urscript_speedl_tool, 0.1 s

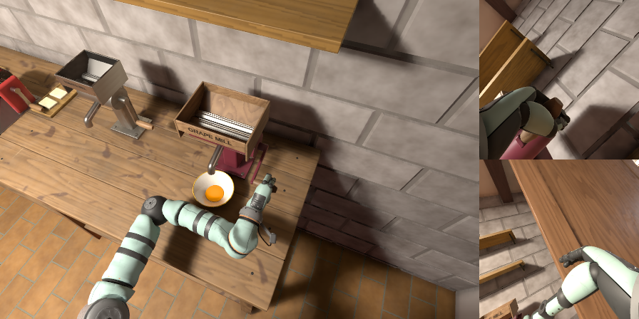R -2 494 -191, -17 5 98, 89 -42 17, 81, tips 13 -10 103, 18 89 104, 3 90 105. L 83 718 395, 36 45 82, -18 89 -41, 0, tips 12 -39 102, 18 -40 105, 4 -38 103. Camera 908, -1 84 55, 100 2 0

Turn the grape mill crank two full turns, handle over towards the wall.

speedl(in_tool([-0.002, 0.003, 0.004, 0.00, 0.00, 0.00]), a=5) # right
rq_move(0) # right
set_thumb([0.000, 0.000, 0.000]) # right
set_index([0.000, 0.000, 0.000]) # right
set_middle([0.000, 0.000, 0.000]) # right
speedl(in_tool([-0.001, -0.148, -0.039, 0.59, 0.00, -0.01]), a=5) # left
rq_move(254) # left
set_thumb([0.000, 0.000, 0.000]) # left
set_index([0.000, 0.000, 0.000]) # left
set_middle([0.000, 0.000, 0.000]) # left
